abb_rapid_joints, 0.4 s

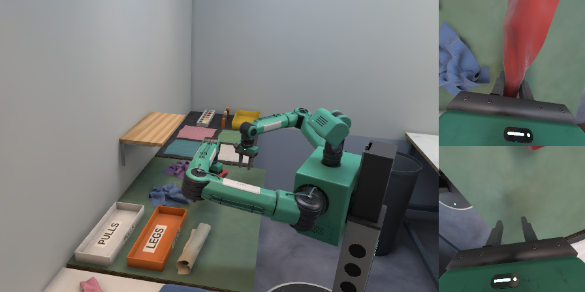R joints 108 47 -99 114 102 -88 -23, 519 -194 916, 1 1 -100, 100 -1 1, 40. L joints 101 26 -94 96 100 -89 -20, 582 61 905, 0 -1 -100, -100 1 0, 27. Torso joints 485. Base. Camera -178 1358 1754, 44 -80 -39, -86 -50 5
T_ROB_R: MoveAbsJ [108.0,46.6,-99.4,114.1,102.3,-87.6,-23.4], vmax, fine, tool0;
T_ROB_R: g_MoveTo 40.0;
T_ROB_L: MoveAbsJ [101.0,25.5,-94.0,96.0,99.8,-89.2,-20.4], vmax, fine, tool0;
T_ROB_L: g_MoveTo 27.4;
Set_torso [484.9];
Set_base [0.0,0.0,0.0];

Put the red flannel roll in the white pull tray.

T_ROB_R: MoveAbsJ [108.1,46.5,-99.4,114.1,102.3,-87.6,-23.3], vmax, fine, tool0;
T_ROB_L: MoveAbsJ [101.1,27.7,-93.8,96.6,99.4,-89.5,-21.4], vmax, fine, tool0;
T_ROB_L: g_MoveTo 23.2;
